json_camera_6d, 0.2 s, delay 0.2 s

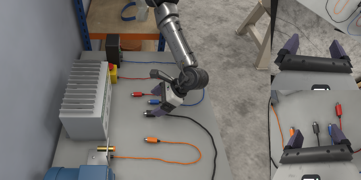R 79 46 741, -62 47 63, 4 -78 63, 85. L 454 56 295, -31 68 66, -32 -73 60, 94. Camera 1569, 1 -63 -78
{"right": {"position": [0.079, 0.046, 0.741], "rotation": [-0.783, -0.418, -0.460, 0.044, -0.776, 0.629], "gripper": 0.085}, "left": {"position": [0.454, 0.056, 0.295], "rotation": [-0.894, 0.020, -0.447, -0.319, -0.730, 0.604], "gripper": 0.094}}

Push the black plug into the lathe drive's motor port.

{"right": {"position": [0.074, 0.064, 0.758], "rotation": [-0.785, -0.399, -0.474, 0.009, -0.772, 0.635], "gripper": 0.034}, "left": {"position": [0.454, 0.056, 0.295], "rotation": [-0.894, 0.020, -0.447, -0.319, -0.730, 0.604], "gripper": 0.094}}
